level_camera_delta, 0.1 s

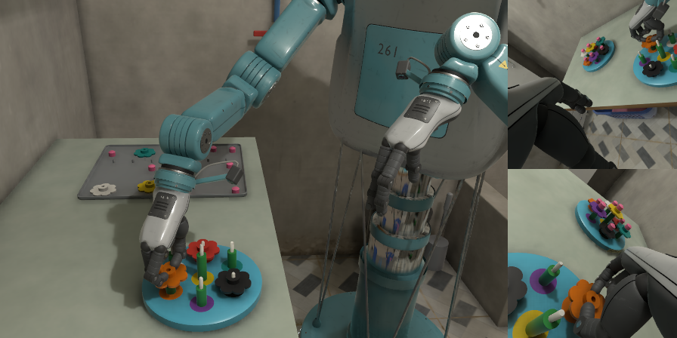R -125 457 534, 0 100 -1, -36 0 -93, 8, tips 18 31 106, 18 62 108, 7 45 63. L 214 299 548, 0 100 0, 69 0 72, 96, tips 15 12 123, 21 -106 124, 4 -106 125. Base. Camera 1290, 1 44 90, 100 -2 0

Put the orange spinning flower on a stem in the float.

R500506500500500500492t500504498i501493497m500500500 L500500500 B500500500
